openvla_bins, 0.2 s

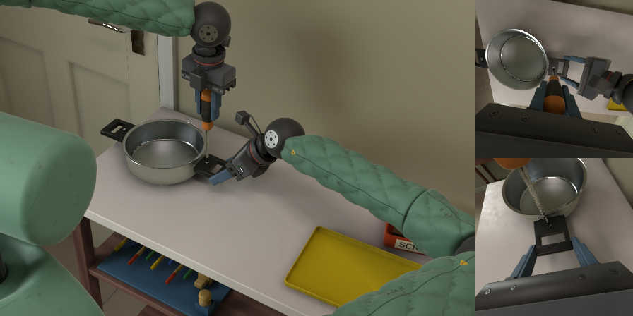R -32 30 1444, -63 34 70, 49 -53 70, 66. L -65 -104 1363, -4 78 62, 81 39 -43, 28. Base. Camera 972, 4 -78 -62

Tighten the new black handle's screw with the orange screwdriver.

128 128 128 128 128 128 131 128 128 128 130 71 82 0 128 128 128
